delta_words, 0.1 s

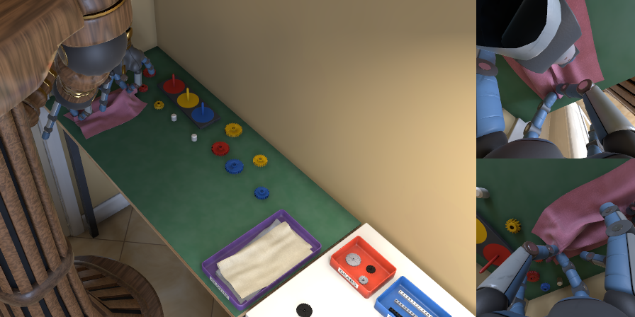R -326 1465 1582, 0 100 0, -80 0 60, 1, tips 0 -6 175, 116 0 177, 0 15 174, -115 0 177. L -482 1498 1491, -3 100 2, 80 3 -60, 5, tips 0 14 176, 135 0 166, 0 -11 175, -136 0 166. Base. Camera 2297, 2 75 66, 100 -3 0

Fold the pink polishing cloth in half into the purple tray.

R right 0 close 1t500504497i500500500m500492495r500500500 L right 1 up 5 near 1 tipnear 1 tipright 2 open 22t500510503i511500491m500487504r493500494 B500500500
